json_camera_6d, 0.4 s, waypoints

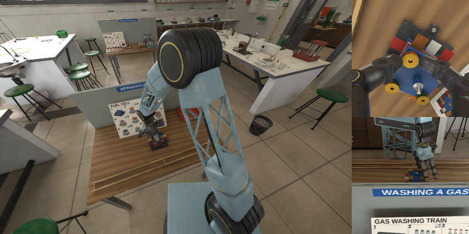R -171 163 877, 0 69 73, -74 -49 46, 23, tips 0 -23 174, 30 112 167, 0 23 177, -30 111 168. Camera 1644, 0 -69 -73
{"arm": {"position": [-0.171, 0.163, 0.877], "rotation": [-0.678, 0.536, -0.503, -0.735, -0.493, 0.465], "gripper": 0.023, "thumb": [0.000, -0.023, 0.174], "index": [0.030, 0.112, 0.167], "middle": [0.000, 0.023, 0.177], "ring": [-0.030, 0.111, 0.168]}}

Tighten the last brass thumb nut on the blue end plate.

{"arm": {"position": [-0.170, 0.164, 0.879], "rotation": [0.107, 0.725, -0.680, -0.994, 0.077, -0.074], "gripper": 0.030, "thumb": [0.000, -0.030, 0.177], "index": [0.030, 0.125, 0.157], "middle": [0.000, 0.025, 0.178], "ring": [-0.030, 0.125, 0.157]}}
